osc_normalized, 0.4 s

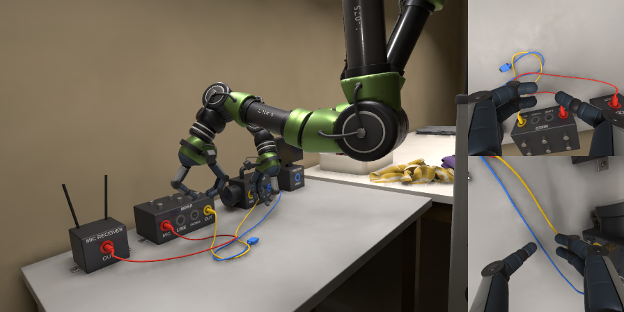R 466 49 64, 17 9 -98, 97 -17 15, 28, tips 0 -23 145, 12 22 146, -12 22 146. L 401 331 152, 0 0 -100, 34 94 0, 24, tips 0 21 130, 12 -20 130, -12 -20 131. Base. Camera -209 768 385, 73 -66 -18, -68 -73 -7

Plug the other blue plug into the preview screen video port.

[0.005, -0.005, -0.003, 0.003, 0.002, -0.001, 0.55, 0.000, 0.000, 0.000, 0.000, 0.000, 0.000, 0.000, 0.000, 0.000, 0.004, -0.005, 0.000, 0.000, 0.000, 0.000, 0.62, 0.000, 0.000, 0.000, 0.000, 0.000, 0.000, 0.000, 0.000, 0.000, -0.078, 0.013, 0.131]
